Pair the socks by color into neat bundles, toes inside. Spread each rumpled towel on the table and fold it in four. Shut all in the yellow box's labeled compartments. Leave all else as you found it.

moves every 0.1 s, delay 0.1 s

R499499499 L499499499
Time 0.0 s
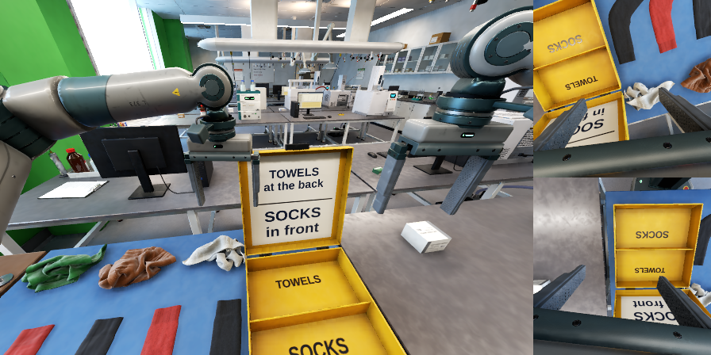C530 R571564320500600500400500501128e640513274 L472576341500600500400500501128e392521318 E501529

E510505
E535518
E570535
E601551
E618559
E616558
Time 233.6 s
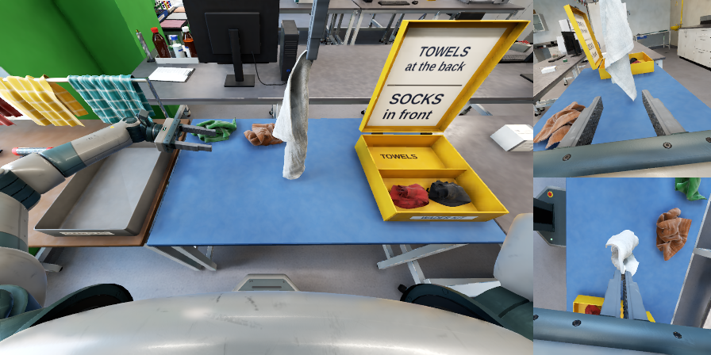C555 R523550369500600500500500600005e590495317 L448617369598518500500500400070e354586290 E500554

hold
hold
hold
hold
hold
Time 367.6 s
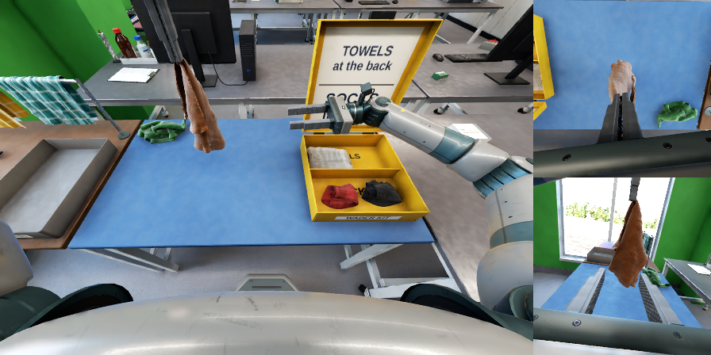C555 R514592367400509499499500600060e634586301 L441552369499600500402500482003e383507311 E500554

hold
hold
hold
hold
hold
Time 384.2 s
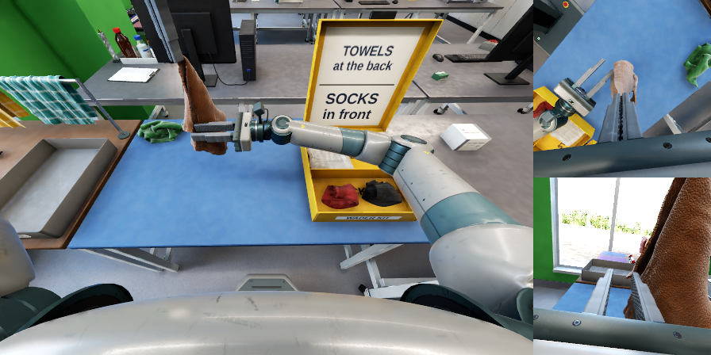C555 R440595354400503499499500600032e589593328 L441552369500600500417500556003e383509312 E500554

hold
hold
hold
hold
hold
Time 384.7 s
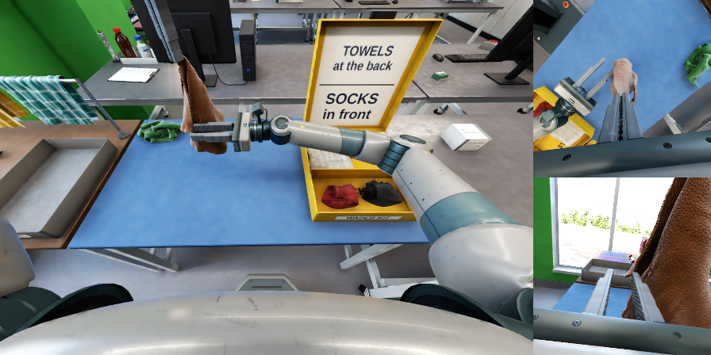C555 R440595354400503499499500600032e589593328 L441552369500600500417500556003e383509312 E500554

hold
hold
hold
hold
hold
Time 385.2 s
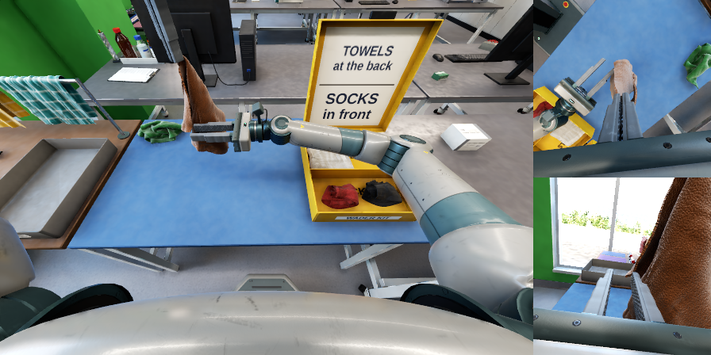C555 R440595354400503499499500600032e589593328 L441552369500600500417500556003e383509312 E500554

hold
hold
hold
hold
hold
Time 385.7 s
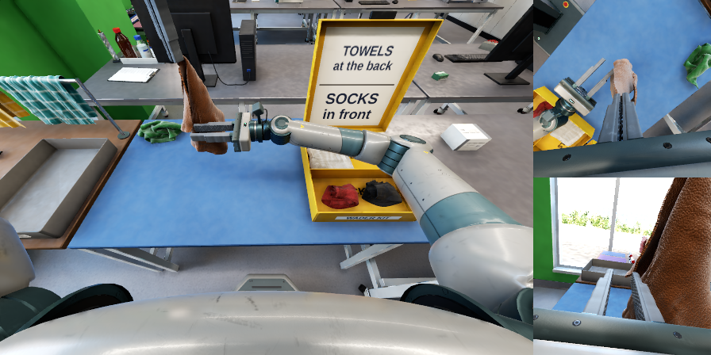C555 R440595354400503499499500600032e589593328 L441552369500600500417500556003e383509312 E500554

hold
hold
hold
hold
hold
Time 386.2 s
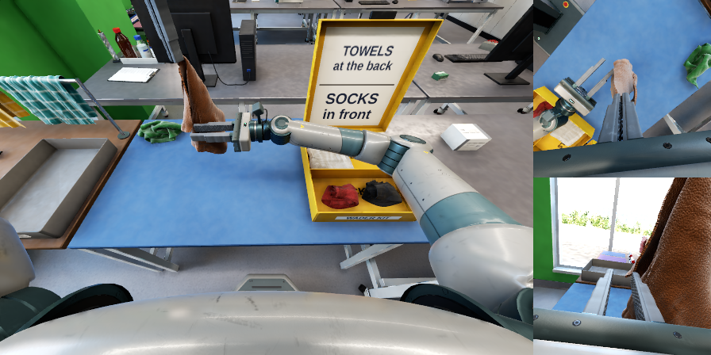C555 R440595354400503499499500600032e589593328 L441552369500600500417500556003e383509312 E500554

hold
hold
hold
R504499499
R506500500e504498499
R508500501e505498499
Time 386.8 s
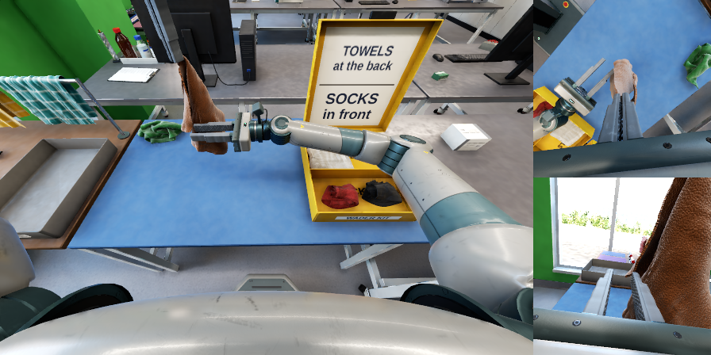C555 R441595354400503499499500600032e589593328 L441552369500600500417500556003e383509312 E500554

R508500503e504499499
R506500504e502502499
R503499506e499501500
R500498506e496503500
R498497505e494502501
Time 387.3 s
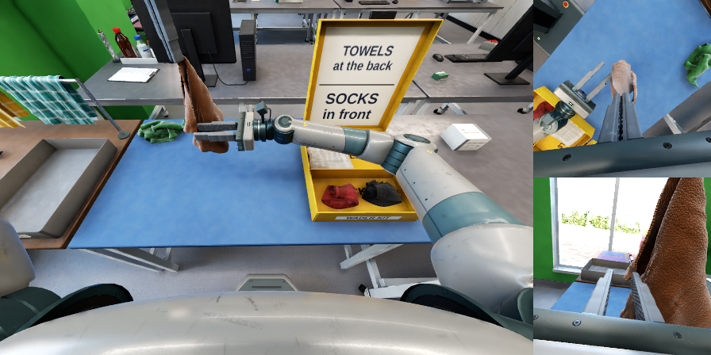C555 R443596356400503499499500600032e590592328 L441552369500600500417500556003e383509312 E500554

R498498503e495502501
Re496501501
hold
hold
hold
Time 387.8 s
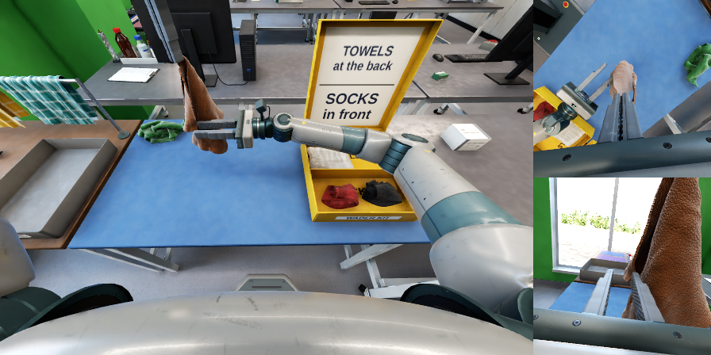C555 R442595357400503499499500600032e589592328 L441552369500600500417500556003e383509312 E500554

hold
hold
hold
hold
hold
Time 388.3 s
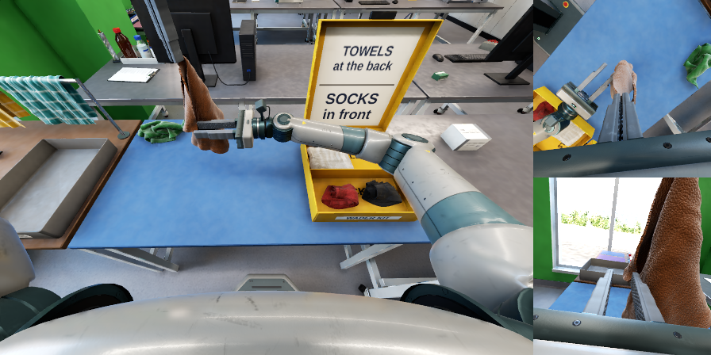C555 R442595357400503499499500600032e589592328 L441552369500600500417500556003e383509312 E500554

hold
hold
hold
hold
hold
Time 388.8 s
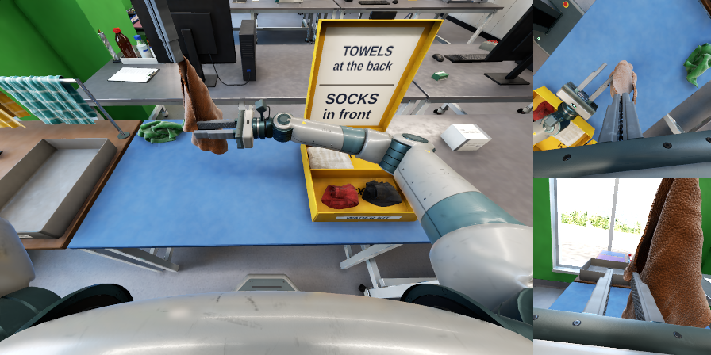C555 R442595357400503499499500600032e589592328 L441552369500600500417500556003e383509312 E500554

hold
hold
hold
hold
hold
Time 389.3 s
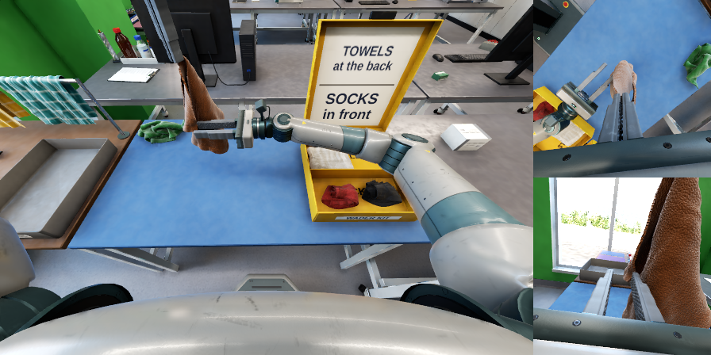C555 R442595357400503499499500600032e589592328 L441552369500600500417500556003e383509312 E500554

hold
hold
hold
hold
hold
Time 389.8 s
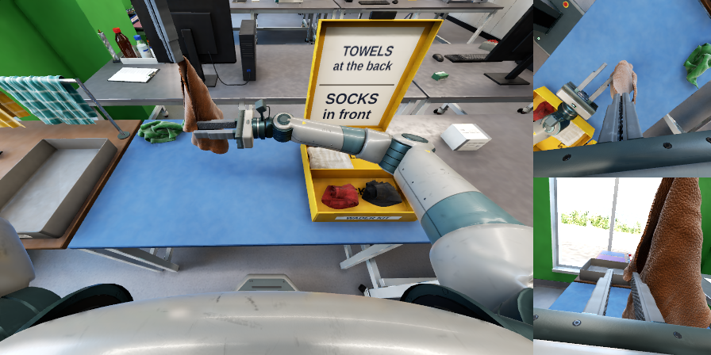C555 R442595357400503499499500600032e589592328 L441552369500600500417500556003e383509312 E500554

hold
hold
R504499498501500499500
R509500497
R514501497
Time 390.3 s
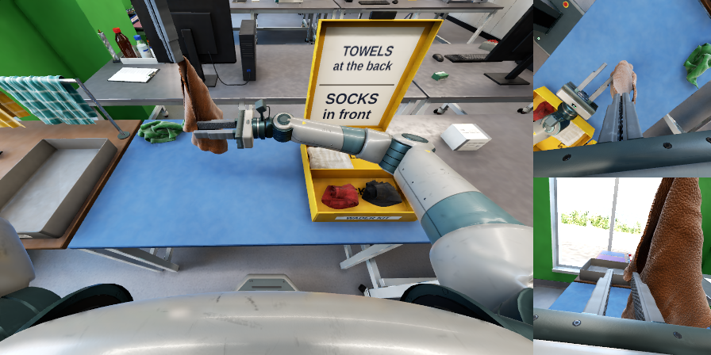C555 R442595357400503499499500600032e590592328 L441552369500600500417500556003e383509312 E500554

R517502497
R519501497
R519501497500500500500
R518501497
R514501497
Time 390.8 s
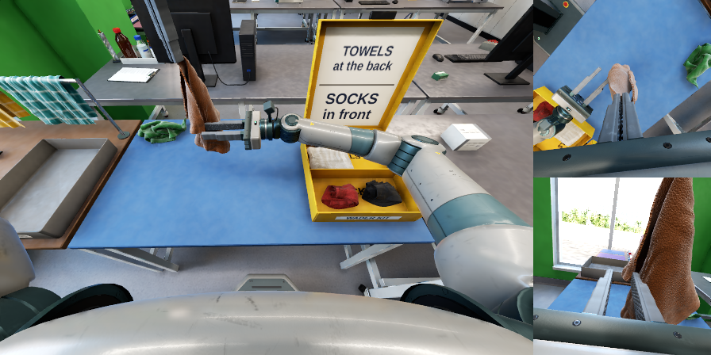C555 R449596357400504499499499600032e597592325 L441552369500600500417500556003e383509312 E500554

R509500498
hold
hold
hold
hold
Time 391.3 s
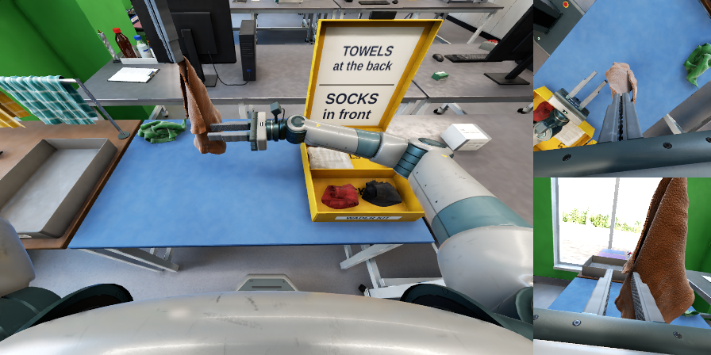C555 R452597356400504499499500600032e598593324 L441552369500600500417500556003e383509312 E500554

hold
hold
hold
hold
hold
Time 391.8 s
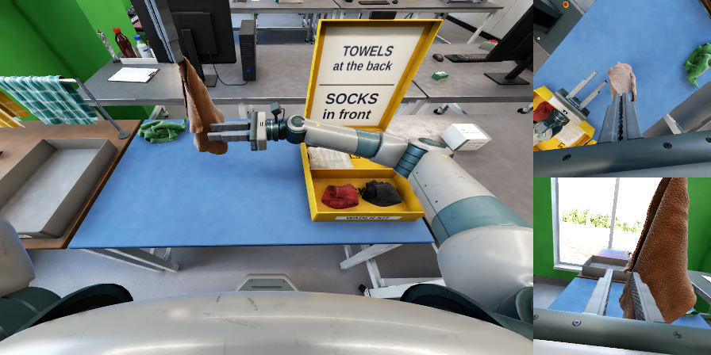C555 R452597356400504499499500600032e598593324 L441552369500600500417500556003e383509312 E500554

hold
hold
hold
hold
hold
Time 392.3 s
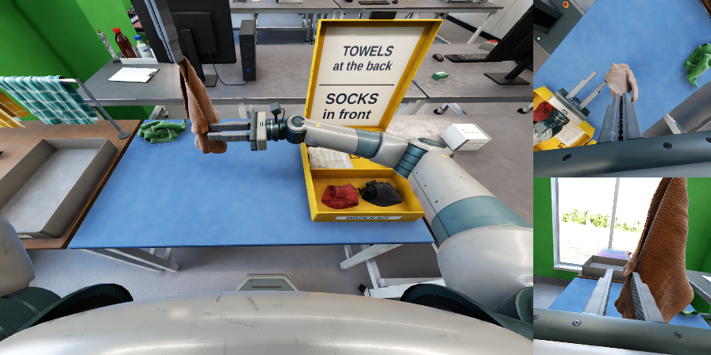C555 R452597356400504499499500600032e598593324 L441552369500600500417500556003e383509312 E500554

hold
hold
hold
hold
hold
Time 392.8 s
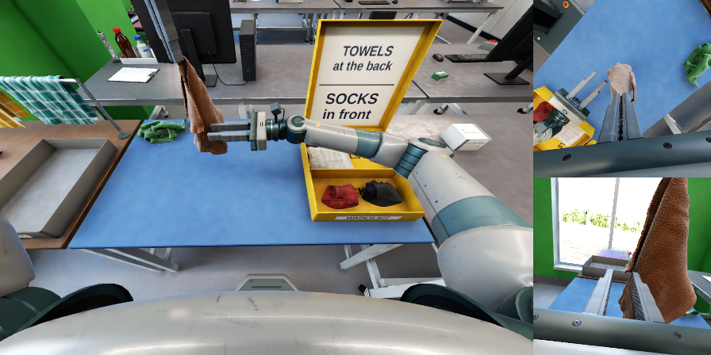C555 R452597356400504499499500600032e598593324 L441552369500600500417500556003e383509312 E500554

hold
hold
hold
hold
hold
